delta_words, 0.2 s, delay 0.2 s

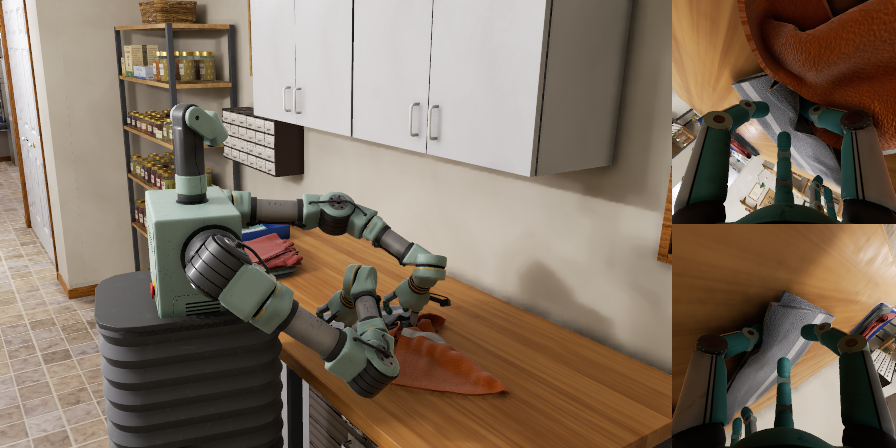R 4 729 1551, -25 76 60, -28 -65 71, 45, tips 0 -30 147, 27 15 147, -27 15 147. L 182 725 1618, -23 79 57, 29 61 -73, 41, tips 0 29 146, 24 -14 147, -24 -14 147. Base. Camera 765, 0 28 96, 100 -1 0

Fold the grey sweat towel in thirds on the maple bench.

R right 3 up 3 near 6 tipnear 1 open 7t500493500i506504500m495503500 L right 2 up 4 near 4 tipnear 1 tipright 1 open 9t500510501i507496500m493496500
